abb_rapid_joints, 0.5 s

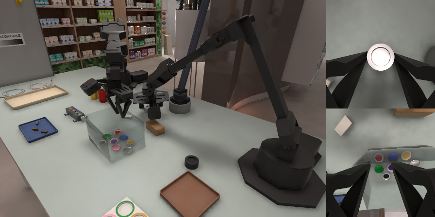R joints 63 38 59 -1 82 61, 305 3 84, 2 0 -100, -3 100 0, 38. L joints 75 31 94 42 36 106, 121 -71 19, -27 -51 -82, -88 47 0, 48. Camera 567 577 415, -56 -69 -45, -78 63 0
T_ROB_R: MoveAbsJ [63.1,38.5,58.8,-1.2,82.3,61.2], vmax, fine, tool0;
T_ROB_R: g_MoveTo 38.0;
T_ROB_L: MoveAbsJ [75.1,30.8,93.8,42.5,35.5,106.2], vmax, fine, tool0;
T_ROB_L: g_MoveTo 47.8;

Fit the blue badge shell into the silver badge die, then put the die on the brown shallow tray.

T_ROB_R: MoveAbsJ [63.0,51.1,36.7,-1.3,91.5,61.0], vmax, fine, tool0;
T_ROB_R: g_MoveTo 37.6;
T_ROB_L: g_MoveTo 43.5;
